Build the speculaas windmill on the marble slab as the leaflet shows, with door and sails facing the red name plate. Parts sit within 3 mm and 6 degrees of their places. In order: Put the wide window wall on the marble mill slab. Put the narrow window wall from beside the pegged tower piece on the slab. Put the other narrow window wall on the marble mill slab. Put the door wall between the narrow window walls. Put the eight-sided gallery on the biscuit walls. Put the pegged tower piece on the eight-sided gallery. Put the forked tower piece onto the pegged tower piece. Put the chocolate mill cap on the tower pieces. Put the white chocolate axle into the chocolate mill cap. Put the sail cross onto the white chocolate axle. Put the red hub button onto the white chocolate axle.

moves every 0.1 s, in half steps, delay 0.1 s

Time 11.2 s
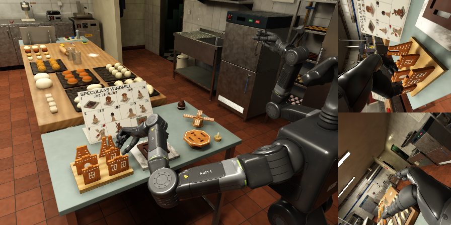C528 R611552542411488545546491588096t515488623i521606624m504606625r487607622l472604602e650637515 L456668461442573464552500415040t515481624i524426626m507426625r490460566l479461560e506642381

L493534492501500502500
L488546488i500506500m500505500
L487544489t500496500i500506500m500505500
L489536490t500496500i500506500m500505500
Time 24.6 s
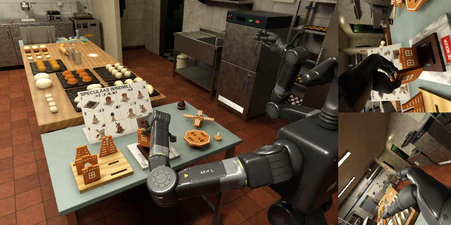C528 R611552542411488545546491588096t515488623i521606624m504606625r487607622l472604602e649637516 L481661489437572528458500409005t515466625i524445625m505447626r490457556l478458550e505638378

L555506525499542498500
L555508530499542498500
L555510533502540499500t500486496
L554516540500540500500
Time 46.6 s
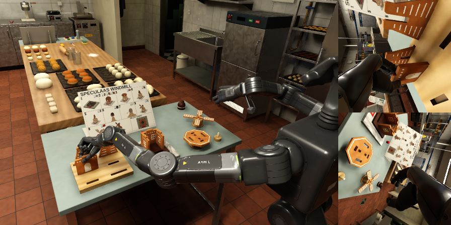C528 R578631521510559580401517501038t515520624i524573625m507573625r490540566l479539560e660620521 L413680457442574465552500415005t515465624i524445626m506445625r490460564l479461558e506638397

L503484498r500500497
L503464498r500500497l500500498
L520448502r500500497l500500498
L551444507e491484461
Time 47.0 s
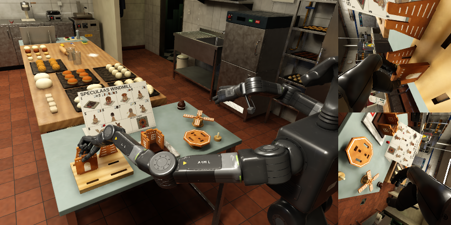C528 R578631521510559580401517501038t515520624i524573625m507573625r490540566l479539560e660620521 L413678457443574465552500415005t515465625i524445626m507445625r490460561l479460555e506637396

L582454512r500499497l500499498e492490449
L602464514e495494449
L612474519
L617480523t502485495r500499499l500499499
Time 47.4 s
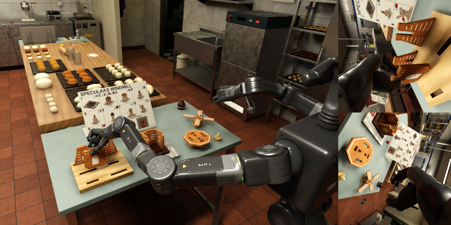C528 R578631521510558580401517501038t515520624i524573625m507573625r490540566l479539560e660619521 L425669459442574465552501415005t515465625i524446626m507445625r490460557l479460553e505635387

L617486528
L616488530
L616492533r499499499l500499499
L615494536
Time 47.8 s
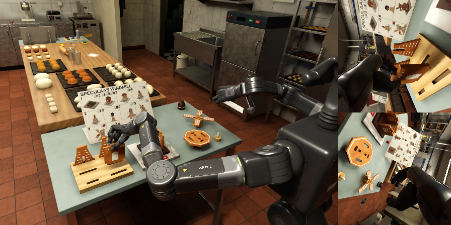C528 R578631521510559580401517501038t515520624i524573625m507573625r490540566l479539560e660620521 L447666463442574465552501414005t515465625i524446626m507445625r490459557l478459552e505636383

L613496540
L611498545e506512548
L610502551
L606502555
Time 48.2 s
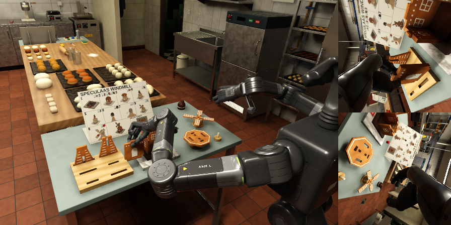C528 R578631521510559580401517501038t515520624i524573625m507573625r490540566l479539560e660620521 L469666471442574465552500415005t515465625i524446626m507445625r490458556l478458551e506639389

L600506561
L591510569
L569516568
L541518560
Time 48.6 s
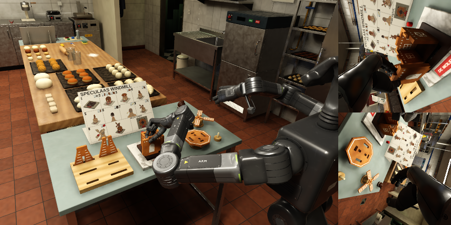C528 R578631521510559580401517501038t515520624i524573625m507573625r490540566l479539560e660620521 L486667481442574465552500415005t515465625i524446626m507445625r490458556l478458551e509643404

L518516541
hold
L502500503
hold
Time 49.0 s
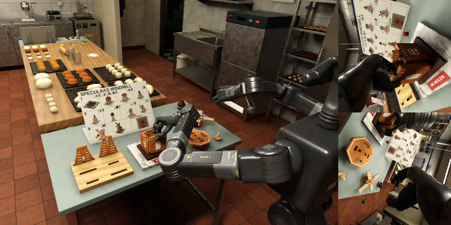C528 R578631521510559580401517501038t515520624i524573625m507573625r490540566l479539560e659619521 L493671492443574465552500415005t515465625i524446626m507445625r490458556l478458551e513646413

hold
hold
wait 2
L502498499
hold
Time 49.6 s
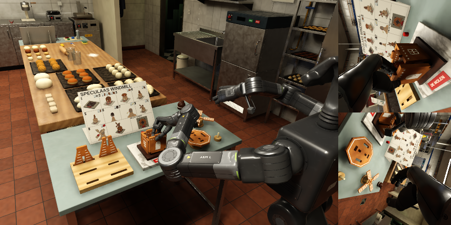C528 R578631521510559580401517501038t515520624i524573625m507573625r490540566l479539560e660619521 L493671492442574465552500415005t515465625i524446626m507445625r490458556l478458551e513646413

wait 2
L499502503508498498500
L496508505514496496500
L495510503512496497500e498502492
L498508501
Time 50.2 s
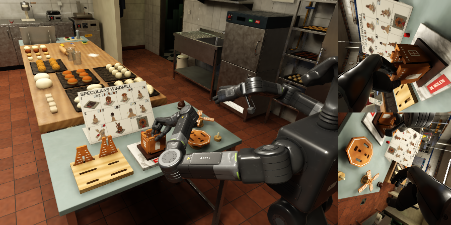C528 R578631521510559580401517501038t515520624i524573625m507573625r490540566l479539560e660619521 L492673492444577468554504416005t515465625i524446626m507445625r490458556l478458551e513646412

L502508499
L504512500
L504518500t503485495r500499500
L503516498
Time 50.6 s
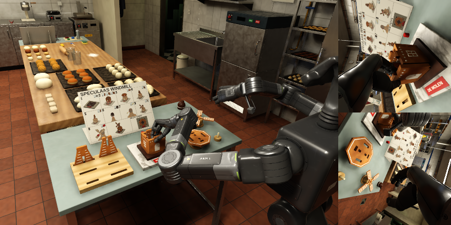C528 R578631521510559580401517501038t515520624i524573625m507573625r490540566l479539560e660619521 L492675492445577469554505416005t515465625i524446626m507445625r490458556l478458551e513647411

L502510499
hold
hold
hold
L502500499499500503500t501492498i499504499m499503499
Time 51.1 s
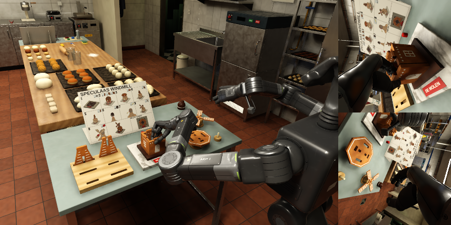C528 R578631521510559580401517501038t515520624i524573625m507573625r490540566l479539560e660619521 L492677492444577469554505416005t515465625i524446626m507445625r490457556l478458551e513648411

L502500499496500505500t501500500i500501500m500501500
Lt500501500i500499500m500499500
Lt500501500i500498500m500498500
Lt500502500i500497500m500497500
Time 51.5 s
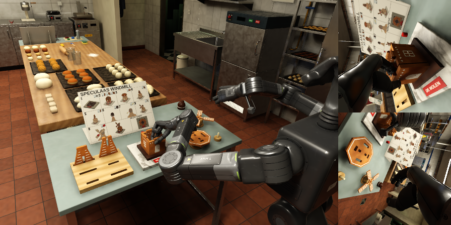C528 R578631521510559580401517501038t515520624i524573625m507573625r490540566l479539560e660620521 L492677493443575468554505416008t515467625i524445627m507444626r490457556l478458551e514648411

Lt500502500i500497500m500497500
Lt500507500i500488500m500492500r500500503l501502502
L504496500501500502500t500505499i499490499r500501504l500501502
Lt500502499i499494499r500502507l500501504
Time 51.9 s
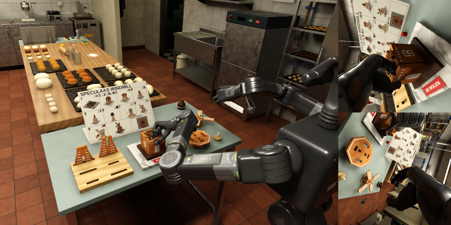C528 R578631521510559580401517501038t515520624i524573625m507573625r490540566l479539560e660620521 L492678492443575467554504416012t515469625i524442627m507441626r490457556l478458551e514648411

L504496500l500501503
L504490500r500499504l501503504
L508476502503500498500r500500502l501502503
L513462506504500495500r500500502l501501504
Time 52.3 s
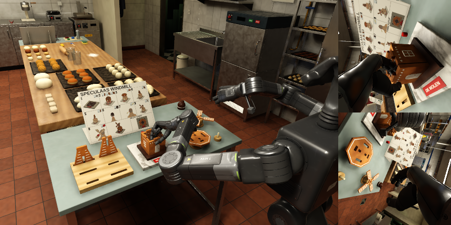C528 R578631521510559580401517501038t515520624i524573625m507573625r490540566l479539560e660619521 L492677492443575468554505416023t515472624i523434626m507434626r490459563l478460556e514648411

L517452509
L515446510
L497440511498500501500r500501501
L475434513497500502500
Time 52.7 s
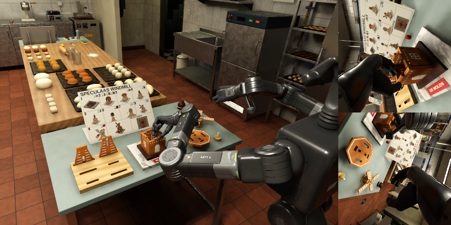C528 R578631521510559580401517501038t515520624i524573625m507573625r490540566l479539560e660619521 L494669494444577469554505416023t515472624i523434626m507434626r490459565l479461559e514645414

L449432512494500501500
L432432511492502502500
L428434508492502502500
L435442509495502503500
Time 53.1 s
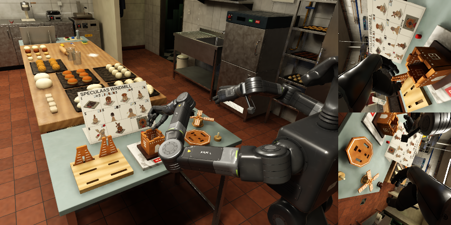C528 R578631521510559580401517501038t515520624i524573625m507573625r490540566l479539560e660619521 L486657497443575466554503416023t515472624i523434626m507434626r490460566l479461559e513638417

L449452508497502502500e496462509
L466466506
L483478503499500503500
hold
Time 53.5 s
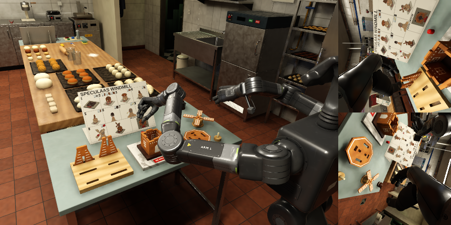C528 R578631521510559580401517501038t515520624i524573625m507573625r490540566l479539560e660619521 L475648498442574464553500415023t515472624i523434626m507434626r490460566l479461559e512631419

hold
hold
B500501500
B500508500
